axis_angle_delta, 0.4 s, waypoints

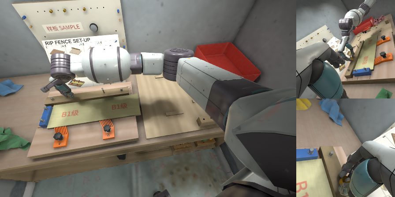R 729 149 105, 0 0 -100, 88 47 0, 13, tips 21 40 153, 33 73 155, 9 74 154. L 636 511 241, 9 -33 -94, -22 91 -35, 119, tips 21 14 152, 30 -130 154, 6 -130 154. Base. Head -27 54. Camera 144 -34 654, 53 -27 -81, -46 -89 0

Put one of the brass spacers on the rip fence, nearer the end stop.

right position: 0.0 0.0 -1.0; rotation: 0.54 -0.83 -0.09 0.1; gripper: 0.0; thumb: 0.0 0.9 -0.2; index: -0.1 -0.5 -0.2; middle: 0.0 -0.5 -0.2
left position: 0.0 0.0 0.0; index: 0.0 0.0 0.0; middle: 0.0 0.0 0.0
base: 0.0 0.0 0.0
head: 0.8 0.0
